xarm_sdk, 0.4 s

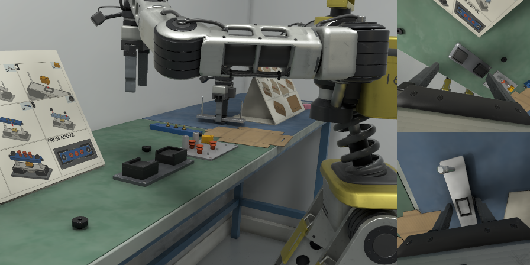R 290 -629 23, 0 0 -100, -26 -97 0, 54. L 464 37 210, 0 0 -100, 0 -100 0, 110. Base. Camera 255 1020 331, 7 -97 -22, -100 -8 5
right.set_servo_cartesian([289.9, -628.8, 22.6, -179.9, -0.2, -15.1])
right.set_gripper_position(415)
left.set_servo_cartesian([463.8, 37.5, 209.9, 180.0, 0.1, 0.0])
left.set_gripper_position(850)
base.move(0.0, 0.0, 0.0)

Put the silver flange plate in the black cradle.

right.set_servo_cartesian([290.4, -628.6, 23.1, -180.3, -0.1, -15.1])
right.set_gripper_position(0)
left.set_servo_cartesian([463.8, 37.4, 209.9, 180.0, 0.1, 0.0])
base.move(-0.1, 0.0, 0.0)
